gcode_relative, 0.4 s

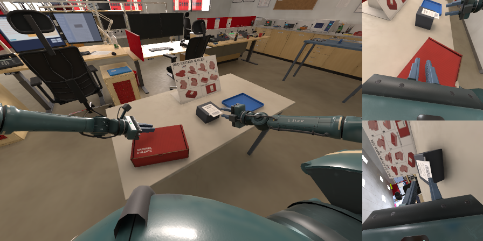R 551 -398 120, 89 22 -41, -40 -10 -91, 30. L 534 7 125, 25 -81 -54, -95 -30 1, 16. Base. Head -16 43. Camera 109 -23 550, 70 -20 -68, -27 -96 0

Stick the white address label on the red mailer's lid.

T1 G91 G1 X12.0 Y0.2 Z-29.8 A1.9 B-8.0 C0.5 S30.0
